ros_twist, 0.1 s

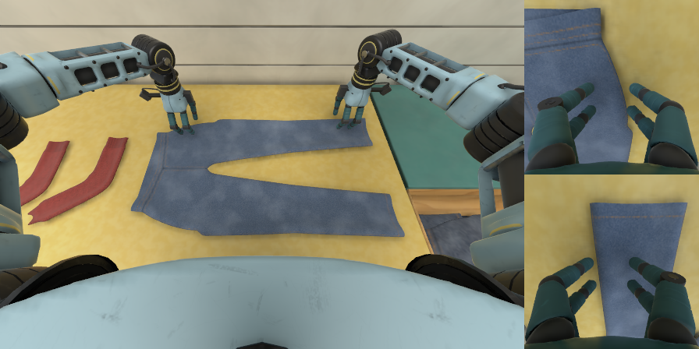R 583 -274 834, -1 0 -100, -100 0 1, 46, tips 19 -32 131, 19 31 131, -19 31 131, -19 -31 131. L 560 246 835, 0 0 -100, 100 0 0, 46, tips 19 31 131, 19 -31 131, -19 -31 131, -19 31 131. Base. Head 0 62. Camera 119 0 1307, 47 0 -88, 0 -100 0

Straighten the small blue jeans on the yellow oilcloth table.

right_twist: {linear: {x: 0.002, y: 0.001, z: -0.046}, angular: {x: 0.00, y: 0.00, z: 0.00}}
right_gripper: {position: 0.047}
right_thumb: {thumb_x: 0.000, thumb_y: 0.000, thumb_z: 0.000}
right_index: {index_x: 0.000, index_y: 0.000, index_z: 0.000}
right_middle: {middle_x: 0.000, middle_y: 0.000, middle_z: 0.000}
right_ring: {ring_x: 0.000, ring_y: 0.000, ring_z: 0.000}
left_twist: {linear: {x: -0.005, y: -0.001, z: -0.045}, angular: {x: 0.00, y: 0.00, z: 0.00}}
left_gripper: {position: 0.046}
left_thumb: {thumb_x: 0.000, thumb_y: 0.000, thumb_z: 0.000}
left_index: {index_x: 0.000, index_y: 0.000, index_z: 0.000}
left_middle: {middle_x: 0.000, middle_y: 0.000, middle_z: 0.000}
left_ring: {ring_x: 0.000, ring_y: 0.000, ring_z: 0.000}
cmd_vel: {linear: {x: 0.000, y: 0.000}, angular: {z: 0.00}}
head: {pan: 0.00, tilt: 0.00}
